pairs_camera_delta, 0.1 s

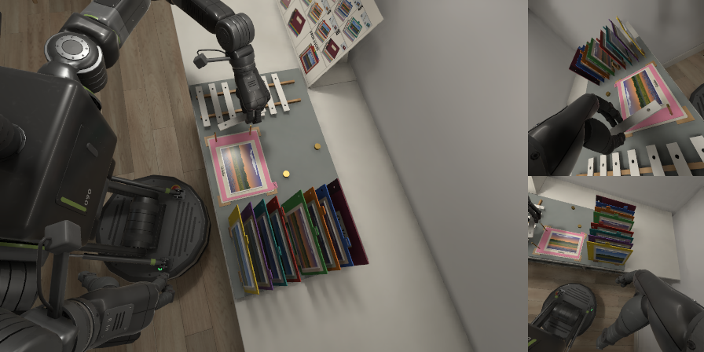R -222 168 439, -49 3 87, 85 25 46, 96, tips 15 -12 123, 23 106 124, 6 106 125, -10 40 66, -22 39 60. L -48 -179 789, -9 32 94, -49 -84 24, 16, tips 15 -31 124, 24 -62 126, 6 -63 125, -10 -42 57, -22 -41 52. Base. Camera 1592, 9 -32 -94

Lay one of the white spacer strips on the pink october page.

R: position x=+0 y=+0 z=+0 thumb thumb_x=+0 thumb_y=+0 thumb_z=+0 middle middle_x=+0 middle_y=+0 middle_z=+0 ring ring_x=+0 ring_y=+0 ring_z=+1 little little_x=+1 little_y=+0 little_z=+0 | L: position x=-17 y=+19 z=-2 rotation rx=-0.9 ry=+2.8 rz=+8.5 grip=-15 thumb thumb_x=+1 thumb_y=-8 thumb_z=-2 index index_x=-1 index_y=+4 index_z=-1 middle middle_x=+0 middle_y=+4 middle_z=-1 ring ring_x=+0 ring_y=+1 ring_z=+0 little little_x=+0 little_y=+0 little_z=+0 | base forward=+0 left=+0 turn_left=+0.0
